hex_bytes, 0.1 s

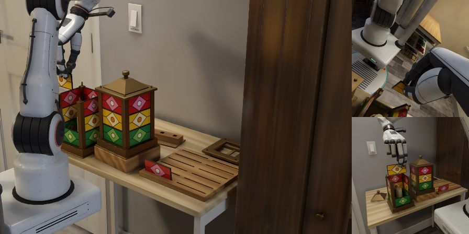R -365 547 1735, -4 100 -4, -62 -6 -78, 0, tips 21 57 176, 33 77 178, 9 77 177, -15 60 79, -31 59 72. Base. Camera 850, 1 38 93, 100 -1 0

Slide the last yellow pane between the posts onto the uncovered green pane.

7FB7FF853800800800FFF800800800800800800800800800800800800800800800800800800
